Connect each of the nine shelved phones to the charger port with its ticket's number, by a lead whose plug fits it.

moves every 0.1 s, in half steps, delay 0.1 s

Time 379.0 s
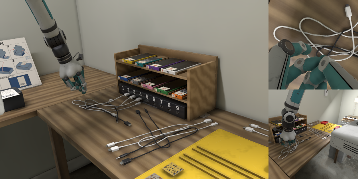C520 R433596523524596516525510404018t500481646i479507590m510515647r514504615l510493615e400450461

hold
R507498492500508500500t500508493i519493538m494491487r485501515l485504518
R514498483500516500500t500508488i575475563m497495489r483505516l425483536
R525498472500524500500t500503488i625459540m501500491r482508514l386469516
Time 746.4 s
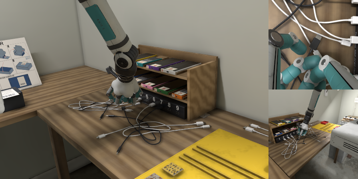C520 R482605500488589545597521484033t500470633i480507593m518524633r514501617l510491618e442463443

hold
Rm494493499
Rm492489492
Rm492489491
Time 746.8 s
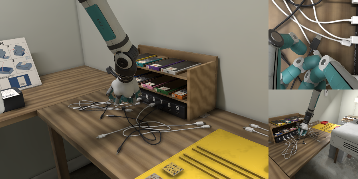C520 R482605500488589545597521484028t500470633i480507593m512517633r514501617l510491618e442463443

Rm493490491
Rm493490490r497488488l505512488
Rm493490490r497488488
Rm492491490r497488488l505512488
Rm492491490r497488488l505512488
Rm492491490r497488488
Rr497488488l505512488
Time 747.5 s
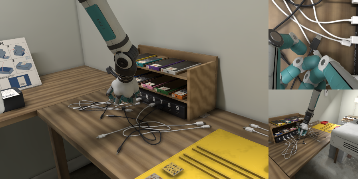C520 R482605500488589545597521484022t500470633i479507591m509510630r514500616l510490616e442463443

R498500499m496496496r499495495l503505495
R497508505496500500500
R497516514491500500500
R496524520488500498500l502505495
R496530520488500498500
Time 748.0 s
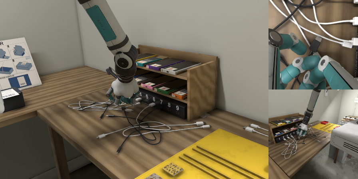C520 R482607501488590542597520484022t500470633i479507591m509510630r514500616l510490616e442465445

R495526513
R497520505498500499500
R498512499
R499506497
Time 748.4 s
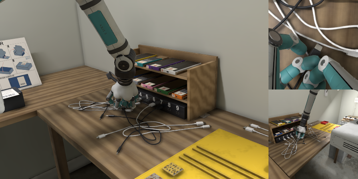C520 R481613505489593536597518483022t500470633i479507591m509510630r513500616l510490616e442469450

hold
hold
Rt500503504
hold
Rt500503504
